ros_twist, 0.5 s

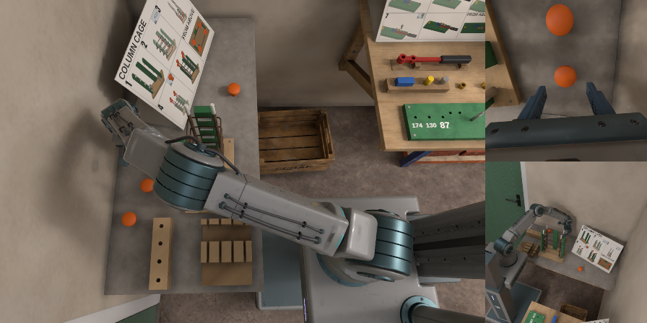R 606 -323 90, 0 0 -100, 100 -2 0, 62. Base. Camera 330 33 1028, -2 -31 -95, -100 3 2

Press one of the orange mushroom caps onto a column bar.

twist: {linear: {x: -0.002, y: 0.002, z: -0.104}, angular: {x: 0.00, y: 0.00, z: -0.02}}
gripper: {position: 0.062}
cmd_vel: {linear: {x: 0.000, y: 0.000}, angular: {z: 0.000}}
